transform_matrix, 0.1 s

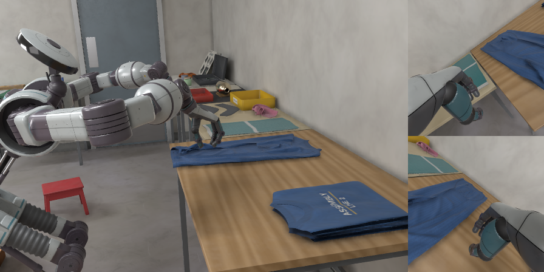R 742 -173 132, 2 3 -100, 99 15 2, 30, tips 21 32 153, 30 83 155, 6 83 154. L 731 380 141, 0 -1 -100, -100 8 -1, 30, tips 21 -33 153, 30 -83 155, 6 -83 154. Base. Camera 446 -1665 608, 18 94 -28, 98 -20 -5
right matrix: -0.155 0.988 0.015 0.742 0.988 0.155 0.026 -0.173 0.023 0.019 -1.000 0.132; gripper: 0.030; thumb: 0.021 0.032 0.153; index: 0.030 0.083 0.155; middle: 0.006 0.083 0.154
left matrix: -0.084 -0.996 0.005 0.731 -0.996 0.084 -0.005 0.380 0.005 -0.005 -1.000 0.141; gripper: 0.030; thumb: 0.021 -0.033 0.153; index: 0.030 -0.083 0.155; middle: 0.006 -0.083 0.154
base: 0.000 0.000 0.000

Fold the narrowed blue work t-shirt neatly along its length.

right matrix: -0.025 1.000 0.007 0.750 1.000 0.024 0.010 -0.189 0.010 0.008 -1.000 0.131; gripper: 0.031; index: 0.030 0.084 0.154
left matrix: -0.084 -0.996 0.001 0.730 -0.996 0.084 -0.005 0.381 0.005 -0.001 -1.000 0.139; thumb: 0.021 -0.032 0.153
